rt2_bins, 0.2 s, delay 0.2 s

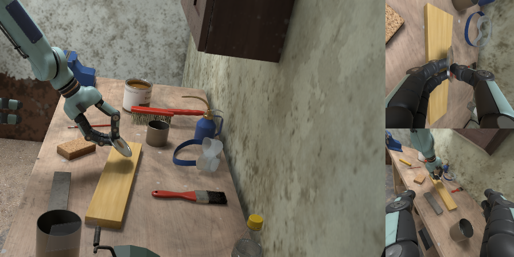R 511 -95 1184, 53 79 -31, 83 -39 41, 152, tips 0 -92 177, 15 90 178, -15 90 178. L 668 283 997, 63 23 -74, 69 25 67, 0, tips 0 12 176, 15 -9 177, -15 -9 177. Camera 1065 -956 1672, -11 90 -43, 97 20 17

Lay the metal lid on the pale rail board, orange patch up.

0 128 128 128 128 128 128 0 128 128 128 128 128 128 128 128 128 128 127 128 128 128 129 255 128 128 128 128 128 128 128 128 128
